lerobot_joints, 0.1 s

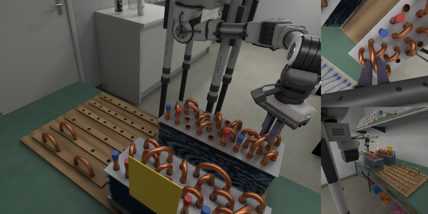R joints -91 101 84 79 80 98 40, 615 454 232, 0 0 -100, -49 -87 0, 11. Torso joints 671. Base. Camera 1113 415 596, -69 -41 -59, -55 83 7
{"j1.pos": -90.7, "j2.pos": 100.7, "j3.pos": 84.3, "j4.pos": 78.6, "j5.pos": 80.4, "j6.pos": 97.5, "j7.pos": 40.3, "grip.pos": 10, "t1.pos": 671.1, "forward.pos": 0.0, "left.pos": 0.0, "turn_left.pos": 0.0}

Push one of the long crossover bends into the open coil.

{"j1.pos": -90.8, "j2.pos": 100.1, "j3.pos": 84.7, "j4.pos": 79.1, "j5.pos": 80.8, "j6.pos": 96.9, "j7.pos": 40.1, "grip.pos": 0, "t1.pos": 671.2, "forward.pos": 0.1, "left.pos": 0.0, "turn_left.pos": 0.0}
